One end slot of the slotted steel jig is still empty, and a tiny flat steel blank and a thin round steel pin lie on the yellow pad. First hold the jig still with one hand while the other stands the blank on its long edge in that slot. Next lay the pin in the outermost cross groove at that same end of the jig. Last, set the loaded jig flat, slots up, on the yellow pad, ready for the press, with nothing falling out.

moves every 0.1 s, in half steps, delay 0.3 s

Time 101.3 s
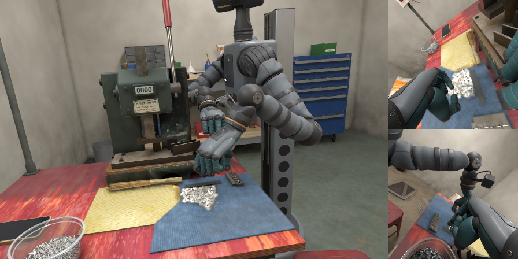C516 R515562425506590457513457411000t521544580i518545624m506543574r490540566l478538560e486541529 L504573392502600506591496541005t518467606i518438608m507457574r490460566l479461559e577558422

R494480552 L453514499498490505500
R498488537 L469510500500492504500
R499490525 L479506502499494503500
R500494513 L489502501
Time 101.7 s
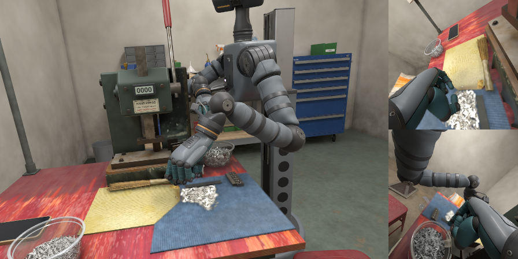C516 R512555443505591458513458410000t521544580i518545624m506543574r490540566l478538560e481538544 L486576389497600506585499552005t518467606i518438608m507457574r490460566l479461559e564560418

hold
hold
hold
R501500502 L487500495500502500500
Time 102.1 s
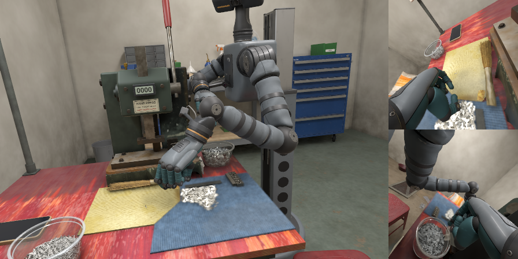C516 R512552448506591458513458410000t521544580i518545624m506543574r490540566l478538560e480536549 L481578389495600505583501556005t518467606i518438608m507457574r490460566l479461559e560561418

L467502487501506502500
L447502479501508502500
L436502473500508500500
L436500473498508501500
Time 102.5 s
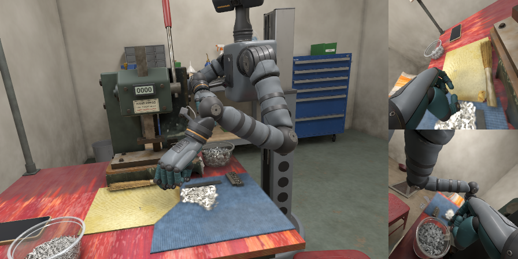C516 R512552448506591459513458410000t521544580i518545624m506543574r490540566l478538560e480536549 L480578389495600505583501556005t518467606i518438608m507457574r490460566l479461559e559560418

L442502477498508501500
L455502482499508503500
L470500488
L484498494
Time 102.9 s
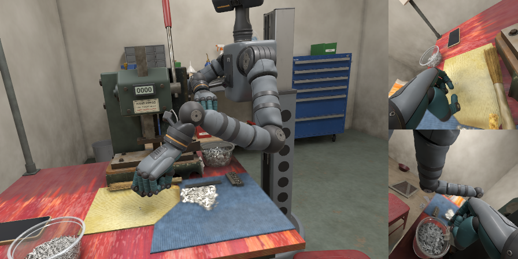C516 R511553448506591459513458410000t521544580i518545624m506543574r490540566l478538560e480536549 L467579383495600506586501550005t518467606i518438608m507457574r490460566l479461559e548557413

hold
hold
hold
L501504502
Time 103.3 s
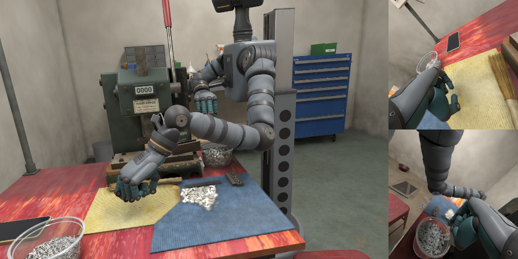C516 R512553448506591459513458410000t521544580i518545624m506543574r490540566l478538560e480536549 L459580380495600506588502547005t518467606i518438608m507457574r490460566l479461559e541554411

L501512502
L503520501499502498500
L502524499
L500520500
